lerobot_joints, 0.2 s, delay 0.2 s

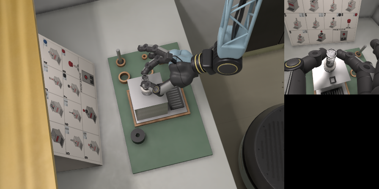R joints 3 51 5 128 3 -58 83, 762 10 234, 85 -1 -53, 2 -100 4, 18, tips 0 -22 176, 30 94 176, 0 19 178, -30 95 176. Torso joints 772. Camera 670 555 1307, 9 -41 -91, -100 -6 -7
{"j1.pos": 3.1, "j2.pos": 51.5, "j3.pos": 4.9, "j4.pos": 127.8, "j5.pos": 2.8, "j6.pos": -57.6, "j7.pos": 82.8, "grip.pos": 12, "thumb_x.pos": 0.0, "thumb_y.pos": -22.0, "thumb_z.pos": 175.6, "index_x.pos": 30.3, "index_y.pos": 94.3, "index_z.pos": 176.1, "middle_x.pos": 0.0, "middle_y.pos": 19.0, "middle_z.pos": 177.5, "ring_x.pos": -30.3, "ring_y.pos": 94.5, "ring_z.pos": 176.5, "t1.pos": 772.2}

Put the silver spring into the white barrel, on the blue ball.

{"j1.pos": 3.2, "j2.pos": 52.4, "j3.pos": 4.9, "j4.pos": 127.4, "j5.pos": 2.7, "j6.pos": -58.0, "j7.pos": 82.7, "grip.pos": 2, "thumb_x.pos": 0.0, "thumb_y.pos": -11.0, "thumb_z.pos": 171.4, "index_x.pos": 30.3, "index_y.pos": 94.8, "index_z.pos": 175.9, "middle_x.pos": 0.0, "middle_y.pos": 2.7, "middle_z.pos": 171.4, "ring_x.pos": -30.3, "ring_y.pos": 94.4, "ring_z.pos": 176.6, "t1.pos": 772.2}
